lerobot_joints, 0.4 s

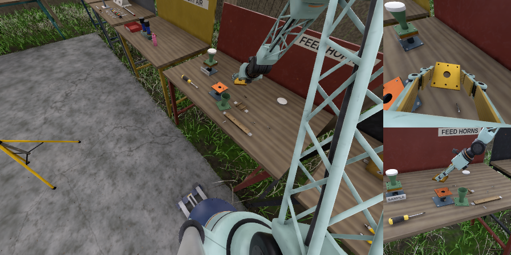R joints -16 45 108 -6 -17 3, 962 285 101, 65 22 -73, 33 -94 0, 89. Torso joints 143. Camera 43 242 710, 49 25 -84, 45 -89 0
{"j1.pos": -16.4, "j2.pos": 45.2, "j3.pos": 108.5, "j4.pos": -5.7, "j5.pos": -17.2, "j6.pos": 3.3, "grip.pos": 51, "t1.pos": 143.3}

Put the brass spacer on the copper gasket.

{"j1.pos": -15.2, "j2.pos": 42.5, "j3.pos": 110.5, "j4.pos": -39.1, "j5.pos": -19.2, "j6.pos": 24.4, "grip.pos": 43, "t1.pos": 143.5}
